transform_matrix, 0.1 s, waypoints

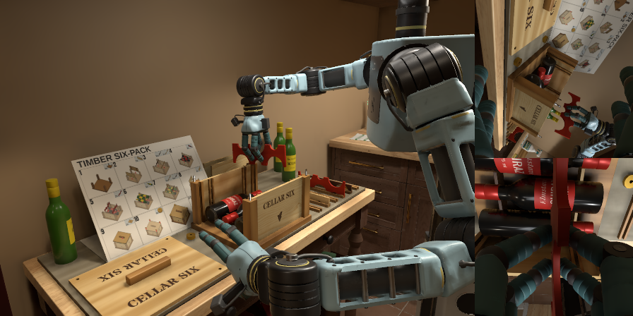R 433 -148 236, -9 4 -100, -44 -90 0, 0, tips 18 -6 130, 19 9 131, -19 8 131, -19 -7 130. L 391 332 171, 61 -73 -32, 49 3 87, 112, tips 19 66 131, 19 -66 131, -19 -66 131, -19 66 131. Base. Camera 222 889 533, 25 -93 -27, -97 -25 -3
right matrix: 0.896 -0.436 -0.085 0.433 -0.435 -0.900 0.039 -0.148 -0.093 0.002 -0.996 0.236; gripper: 0.000; thumb: 0.018 -0.006 0.130; index: 0.019 0.009 0.131; middle: -0.019 0.008 0.131; ring: -0.019 -0.007 0.130
left matrix: 0.625 0.489 0.609 0.391 0.686 0.028 -0.727 0.332 -0.373 0.872 -0.318 0.171; gripper: 0.112; thumb: 0.019 0.066 0.131; index: 0.019 -0.066 0.131; middle: -0.019 -0.066 0.131; ring: -0.019 0.066 0.131
base: 0.000 0.000 0.000

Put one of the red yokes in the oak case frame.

right matrix: 0.894 -0.440 -0.078 0.481 -0.440 -0.898 0.018 -0.073 -0.078 0.018 -0.997 0.229; thumb: 0.018 0.019 0.114; index: 0.019 -0.027 0.104; middle: -0.019 -0.030 0.103; ring: -0.019 0.025 0.106
left matrix: 0.633 0.482 0.606 0.391 0.679 0.029 -0.733 0.332 -0.371 0.876 -0.309 0.171
base: 0.000 -0.001 0.000
